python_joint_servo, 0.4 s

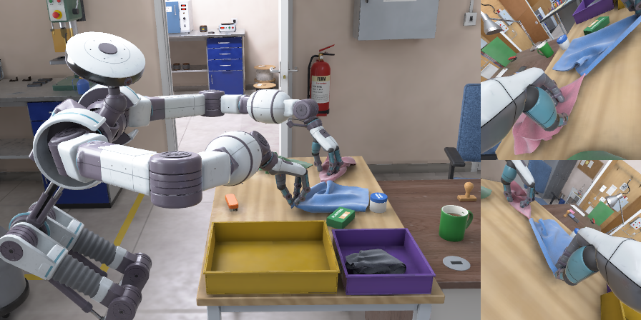R joints 136 47 -105 119 48 -60 74, 756 -79 55, 14 3 -99, 96 24 14, 0, tips 20 44 154, 27 64 155, 7 60 153. L joints 115 47 -77 80 91 -57 -16, 905 238 24, 1 0 -100, -70 71 -1, 28, tips 21 -35 152, 30 -84 154, 6 -83 153. Torso joints 280. Base. Camera 621 -1490 757, -3 93 -37, 100 2 -3
right.servo_j([2.370, 0.813, -1.839, 2.083, 0.837, -1.048, 1.287])
right.gripper.move(0.000)
right.move_thumb(0.020, 0.044, 0.154)
right.move_index(0.027, 0.064, 0.155)
right.move_middle(0.007, 0.060, 0.153)
left.servo_j([2.005, 0.824, -1.349, 1.401, 1.592, -0.989, -0.286])
left.gripper.move(0.028)
left.move_thumb(0.021, -0.035, 0.152)
left.move_index(0.030, -0.084, 0.154)
left.move_middle(0.006, -0.083, 0.153)
torso.move(0.280)
base.move(0.000, 0.000, 0.000)

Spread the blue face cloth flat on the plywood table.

right.servo_j([2.371, 0.817, -1.839, 2.088, 0.841, -1.049, 1.283])
right.move_thumb(0.025, 0.075, 0.141)
right.move_index(0.029, 0.042, 0.146)
right.move_middle(0.007, 0.054, 0.150)
left.servo_j([2.003, 0.821, -1.352, 1.392, 1.593, -0.994, -0.289])
left.gripper.move(0.031)
left.move_thumb(0.022, -0.034, 0.153)
left.move_middle(0.006, -0.084, 0.154)
